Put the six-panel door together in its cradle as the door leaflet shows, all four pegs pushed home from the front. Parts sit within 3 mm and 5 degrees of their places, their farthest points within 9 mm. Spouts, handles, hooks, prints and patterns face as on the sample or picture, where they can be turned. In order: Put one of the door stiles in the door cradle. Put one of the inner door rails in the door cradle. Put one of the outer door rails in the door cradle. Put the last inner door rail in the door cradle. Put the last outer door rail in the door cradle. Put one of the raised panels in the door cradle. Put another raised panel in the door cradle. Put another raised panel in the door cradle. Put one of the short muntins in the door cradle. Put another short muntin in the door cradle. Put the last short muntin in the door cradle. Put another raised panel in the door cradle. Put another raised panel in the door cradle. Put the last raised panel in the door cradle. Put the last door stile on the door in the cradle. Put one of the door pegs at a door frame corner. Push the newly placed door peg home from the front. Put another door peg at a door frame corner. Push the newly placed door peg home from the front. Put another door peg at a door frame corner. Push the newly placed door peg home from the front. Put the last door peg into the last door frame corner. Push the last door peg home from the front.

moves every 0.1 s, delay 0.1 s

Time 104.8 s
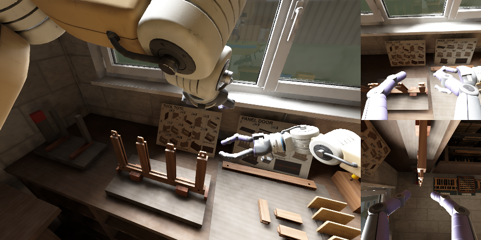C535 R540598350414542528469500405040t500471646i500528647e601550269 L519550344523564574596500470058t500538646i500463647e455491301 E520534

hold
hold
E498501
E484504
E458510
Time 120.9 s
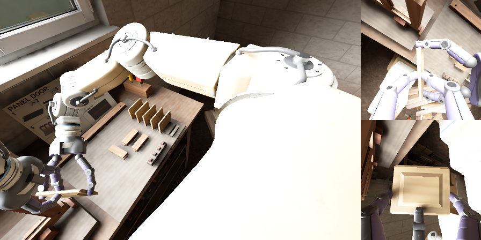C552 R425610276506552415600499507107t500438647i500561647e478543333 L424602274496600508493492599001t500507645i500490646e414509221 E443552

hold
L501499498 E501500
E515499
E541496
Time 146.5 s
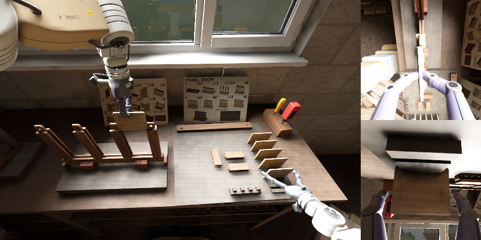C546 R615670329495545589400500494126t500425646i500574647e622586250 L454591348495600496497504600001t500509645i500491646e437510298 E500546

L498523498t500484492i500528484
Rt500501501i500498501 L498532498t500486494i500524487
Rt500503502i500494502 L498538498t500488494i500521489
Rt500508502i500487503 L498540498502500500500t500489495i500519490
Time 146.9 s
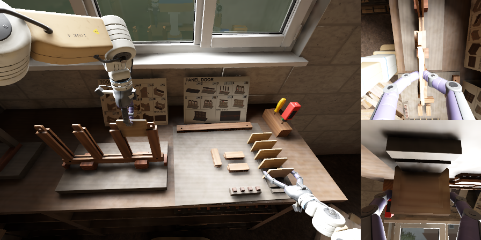C546 R615670329495545589400500494113t500435647i500564647e622586250 L454604349495600496497504600002t500510645i500491646e436516301 E500546

Ri500487502 L497539497506500500500t500490496i500517492e486526507
Ri500488501 L498538496511500500500t500491496i500516492e476521505
Ri500487501 L497538496517500500500i500515493
Rt500508501 L499536495519500500500t500491496
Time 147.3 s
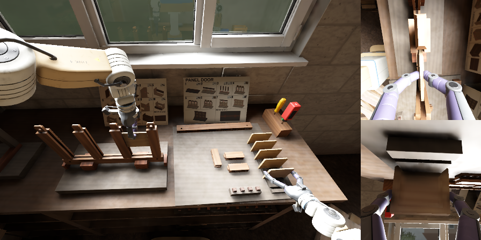C546 R615670329495545589400500494108t500437647i500561648e622587249 L454622348494600507497492600003t500511646i500491646e429526303 E500546

Rt500509501 L500532496517500500500i500514494e483524501
L499529497514500500500t500491496i500513494e490526501
L499525499508500500500i500512495
L499519500503500500500
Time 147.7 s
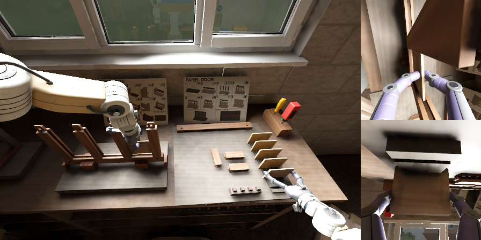C546 R615670330495545589400500494107t500438647i500562648e622586250 L454636348494596529497471596004t500512647i500492646e421535304 E500546

L499512500
L499507499e501512500
L498503499
Li500511496
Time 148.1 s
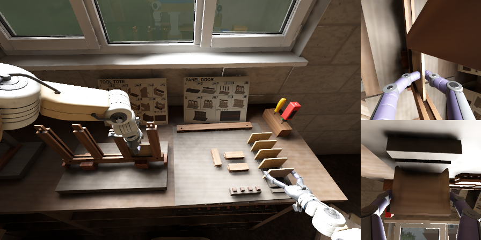C546 R615670330495545589400500494107t500438647i500562648e622586250 L454641348494595530497470595004t500513647i500492645e421541304 E500546

hold
hold
hold
R498491499t500511501i500483502 Lt500492497i500507498
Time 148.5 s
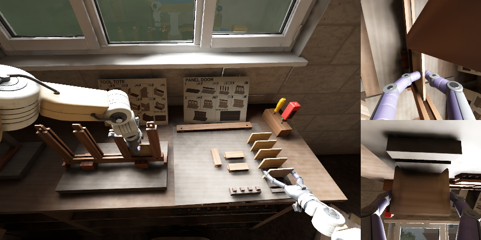C546 R615670330495545589400500494107t500438647i500562648e622586250 L454641348494595530497470595004t500513647i500492645e421541304 E500546

R499483499t500519501i500471501 L498501499t500497499i500503499
R500472499t500522501i500466500e519475503 L498500498t500501500i500499500
R498462499500499500500t500523501i500465500 Lt500503500i500497500
R491458498500495500500t500522501i500467500 Lt500505499i500495500
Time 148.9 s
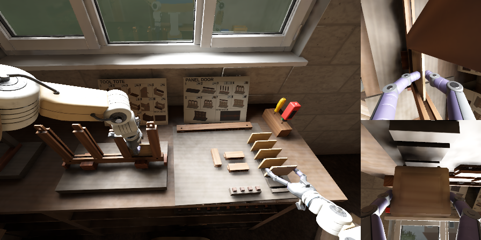C546 R615661330495545589400500494106t500439647i500561648e627580250 L454641348494595530497470595006t500514647i500491645e421541304 E500546

R481459498500490500500t500520501i500469500 L499498497t500514499i500483501
R468465497500483500500t500519501i500470501 L499492496t500511499
R456472496500476501500t500518501i500472501 L500485494t500506500i500489501
R448474495500473501500t500517501i500474501 L501476488
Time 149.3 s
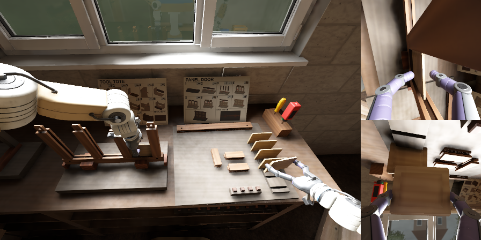C546 R605646329479546586403500476106t500439647i500561647e636566248 L454639347494595530497469595033t500526646i500477646e420540304 E500546

R445473496500471500500t500515501i500476501 L501470481
R444472496500470500500i500478501 L501472469
R444472496500470501500t500514501i500479501 L501477458
R444473496499471501500t500513502i500481502e498489518 L503473452499503500500e495478497
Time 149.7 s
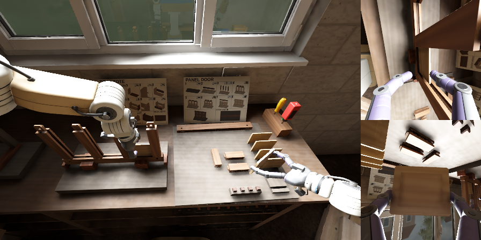C546 R580635327445546570421500438106t500438646i500561647e638558249 L455628336494595531497469595034t500526646i500475646e416532303 E500546

R444473496499471500500t500511502i500483502 L507466453498507499500e497471495
R442472497500470500500t500510502i500485502 L513456461496514498500
R444473497499471500500t500510501 L517449473495519498500
R442472498499470500500 L519443480494522498500
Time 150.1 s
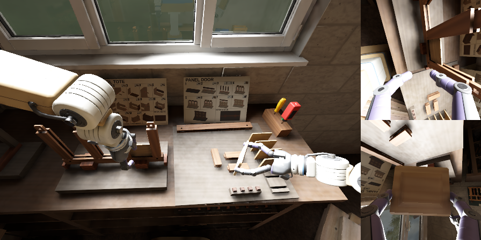C546 R556624325421546540454499411107t500438647i500562647e636555258 L460612319501596529511471595034t500526646i500475646e413521301 E500546

R443473498499471500500t500511501i500484502 L520444485494524498500
R443473498500471500500e467489551 L523443488493525498500
R444472497500472500500e459487553 L526444492493525500500
R442472497500471499500 L533449500492526504500e534466489
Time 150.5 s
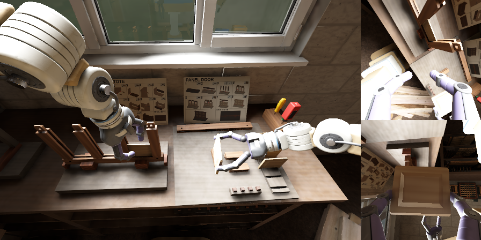C546 R531612323411546502497499400107t500438646i500562647e626552277 L470587313511598518543478588034t500526646i500475646e410506294 E500546

R443473497499472499500 L537458508491525509500e558465487
R444473497499472500500 L535469512492521510500
R444474496500473500500 L528481511495516509500e560488488
R446475496500475500500 L515496507498510505500e540495491
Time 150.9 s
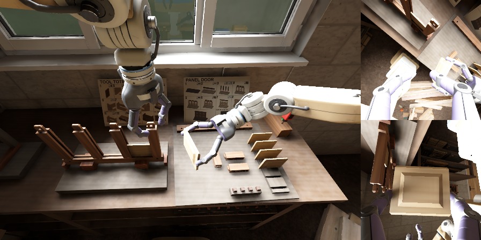C546 R506601321419546464539497408107t500438646i500562647e601545297 L485572317502600504572496569034t500526646i500475646e431492288 E500546

R454479496500479500500 L504506502500504501500e515502499
R466484496500485500500 L499506499500501500500
R479490496501491500500
R492494497
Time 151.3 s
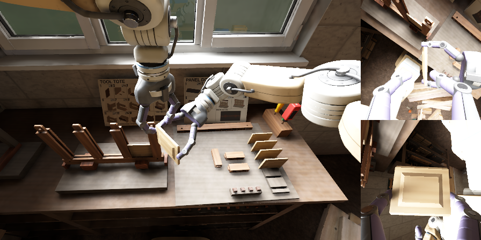C546 R491594320432546443563497423107t500438646i500562647e570539304 L488573318499600502576500565034t500526646i500475646e443491286 E500546

hold
hold
hold
hold
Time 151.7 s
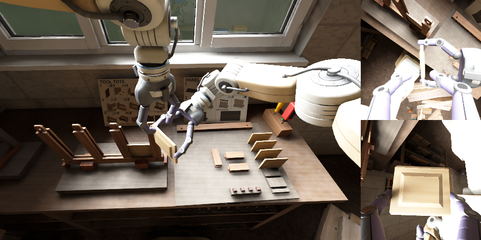C546 R489593320433546442565498424107t500438646i500562647e565539304 L487573318499600502576500565034t500526646i500475646e442491286 E500546

hold
R500499497
hold
hold
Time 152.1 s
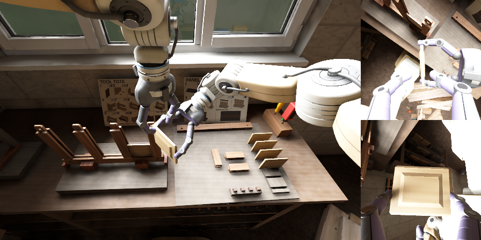C546 R489593319433546442565497424107t500438646i500562647e566539304 L488573318499600502576499565034t500526646i500475646e442491286 E500546

L500504499t500494500i500505500
L501510500
R500499498 L501519501500500501500t500494500
L501524501t500494500i500505500
